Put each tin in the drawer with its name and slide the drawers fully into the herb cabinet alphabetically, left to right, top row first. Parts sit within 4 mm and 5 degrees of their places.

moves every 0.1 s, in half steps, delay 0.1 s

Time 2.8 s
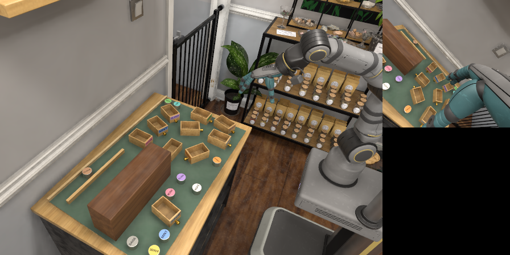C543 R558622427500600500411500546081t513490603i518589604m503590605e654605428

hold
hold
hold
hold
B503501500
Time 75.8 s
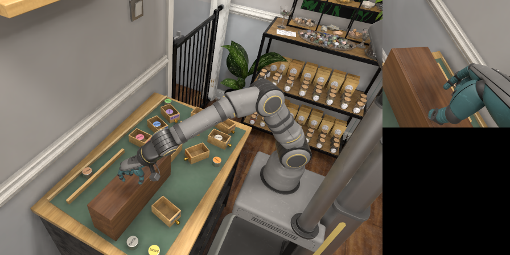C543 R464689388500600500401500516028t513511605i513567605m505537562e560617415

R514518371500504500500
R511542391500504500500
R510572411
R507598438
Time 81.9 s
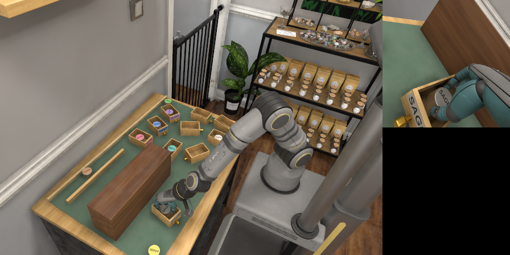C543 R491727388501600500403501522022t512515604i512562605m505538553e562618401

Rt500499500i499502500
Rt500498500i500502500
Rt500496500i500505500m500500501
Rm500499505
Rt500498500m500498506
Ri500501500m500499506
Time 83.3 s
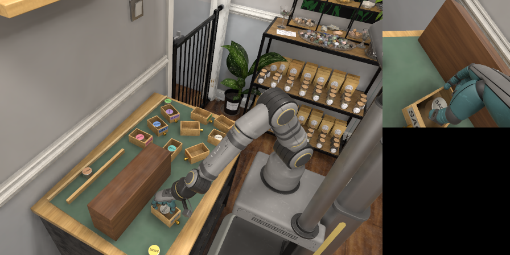C543 R489718380500600500404500527028t512511604i512568605m505536562e565616402

R483484382500522500500
R482494381500522500500
R482504391499522502500
R488518416499516502500
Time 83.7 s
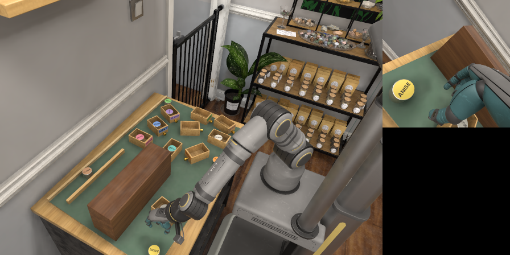C543 R486716362501600500408500538028t512511604i512568605m505536562e561620395

R493530441499512502500
R496542469
R497548486
R498546499
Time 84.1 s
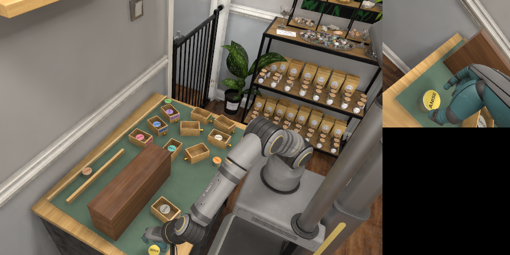C543 R485722352500600500410500545028t512511604i512568605m505536562e556628387

R499538502
R501522503
hold
R501500503500500500500
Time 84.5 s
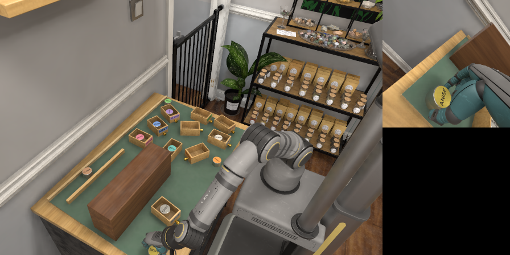C543 R485728351500600500410500544028t512511604i512568605m505536562e555632385

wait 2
R497498501t501503500i501497500
Rt501505500i501495500
R497498501i500495500
Rt500505500i500495500
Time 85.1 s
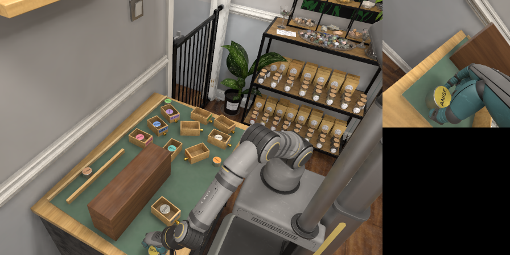C543 R485728351500600500410500544024t513514604i513564605m505536562e554632385

Rt500504500i500495500
R499496502
R501488503t500509498i501490498m500500498
R499474509t501515497i502484496m500500497
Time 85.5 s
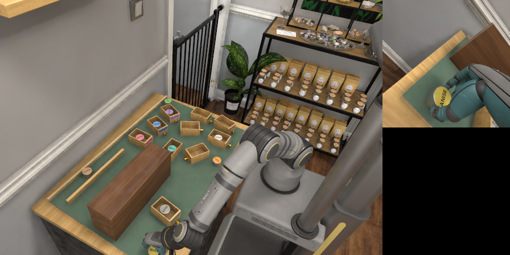C543 R484728351500600500410500544021t513515605i513562606m505536562e554632385

R497454527t501516497
R493434548t501518496i502483496m500500497
R490422577m500500497
R487418597
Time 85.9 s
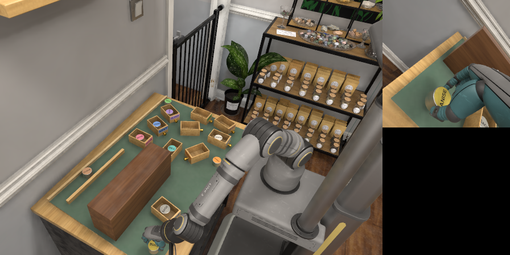C543 R484721355500600500410500544020t513516604i513561605m505536559e556628388

R488418611m500500497
R487418616
R489418617
R492418616m500500498
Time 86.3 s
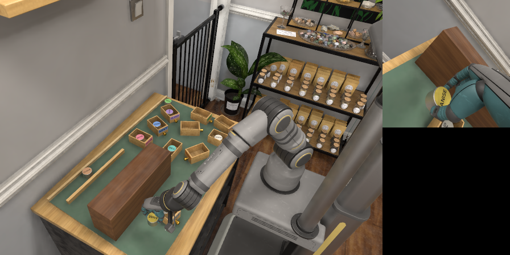C543 R482707372500600500410500544020t513517604i513561605m505537555e563618399

R493422617
R496428621
R498444628
R501462631m500501499
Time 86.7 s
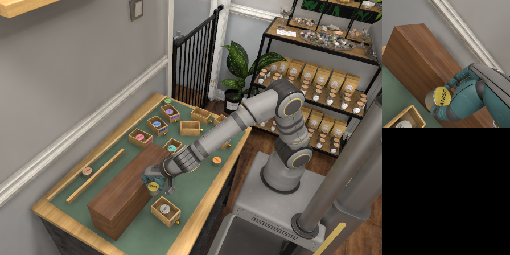C543 R481692395500600500410500544020t513517604i513561605m505537554e573610411

R506480637
R511490638
R516496641
R521500640
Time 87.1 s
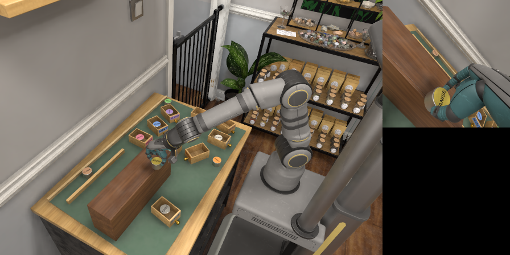C543 R482688416500600500410500544020t512517604i513561605m505538553e577608415

R527508639
R532514635
R537528631
R539538628
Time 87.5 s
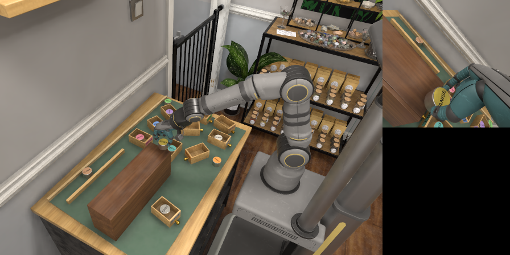C543 R487690442500600500410500544020t512517604i513561605m505538553e580607421

R543548625
R546550625
R549554622
R552554622
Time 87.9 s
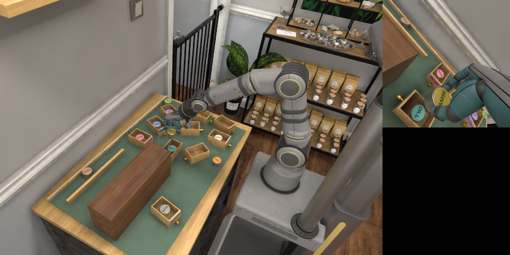C543 R495698464500600500410500544020t512517604i513561605m505538553e579609429

R553552620
R556550620
R556550615
R554546609
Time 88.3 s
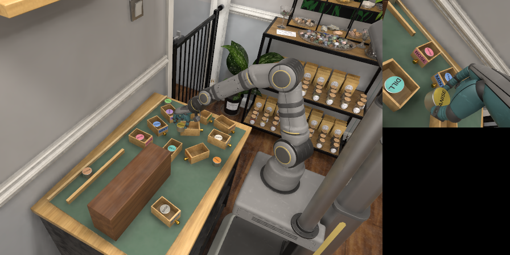C543 R504707484500600500410500544020t512517604i513561605m505538553e581613444

R543538588t503517496
R531526563
R516514534
hold
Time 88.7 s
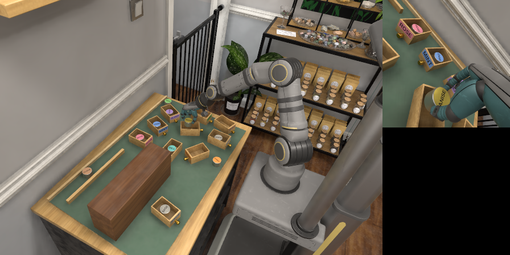C543 R511713498500600500410500544020t513517604i513561605m505538553e585617453

hold
hold
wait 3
R499500497
hold
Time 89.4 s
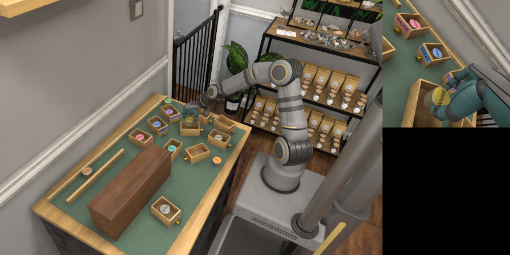C543 R512714499500600500410500544020t514517604i513561605m505538553e585618454

R500500500500498500500
Rt500517496
hold
R500498500
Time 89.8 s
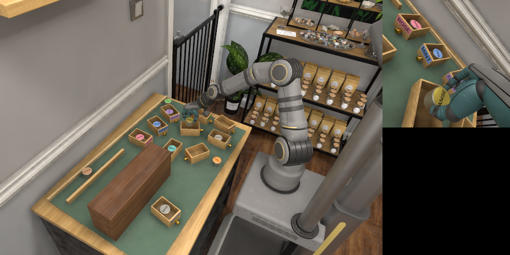C543 R512714499500600500410500544020t514517604i513561605m505538553e585618454

R500508500
R500526500
R499546502
R499556502
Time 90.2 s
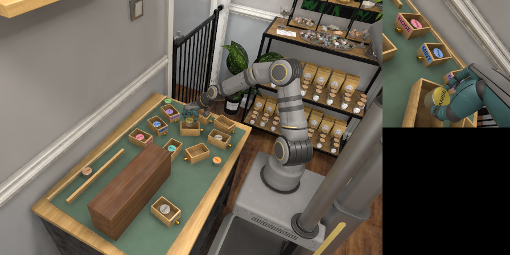C543 R512717499500600500410500544020t513517604i513561605m505538553e585620456

R499550502
R500538500
R500524500
hold
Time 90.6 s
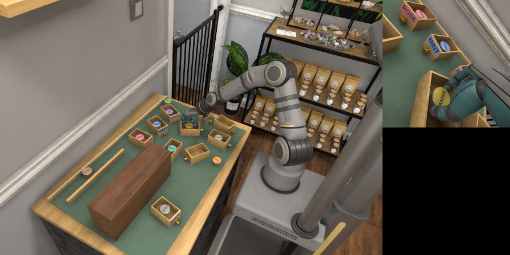C543 R511725499500600500410500544020t513517604i513561605m505538553e583623460

hold
hold
Rt501513497i502487497
Rt500504499i500496499
